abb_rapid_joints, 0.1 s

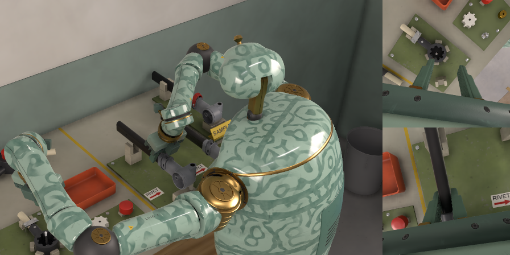R joints 112 12 -93 123 -146 125 87, 418 -27 90, 38 -14 -92, -35 -94 0, 19. L joints 124 71 -94 98 -108 117 -94, 496 369 175, 2 -26 -97, -100 -9 0, 45. Torso joints 214. Base. Camera -314 1228 1249, 36 -73 -59, -88 -48 5
T_ROB_R: MoveAbsJ [111.9,11.6,-93.0,123.2,-145.9,124.9,86.7], vmax, fine, tool0;
T_ROB_R: g_MoveTo 18.7;
T_ROB_L: MoveAbsJ [123.5,70.6,-94.1,97.5,-108.1,117.0,-94.1], vmax, fine, tool0;
T_ROB_L: g_MoveTo 44.8;
Set_torso [214.3];
Set_base [0.0,0.0,0.0];

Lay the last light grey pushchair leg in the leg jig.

T_ROB_R: MoveAbsJ [111.3,11.7,-93.5,123.2,-146.4,124.4,87.1], vmax, fine, tool0;
T_ROB_R: g_MoveTo 0.5;
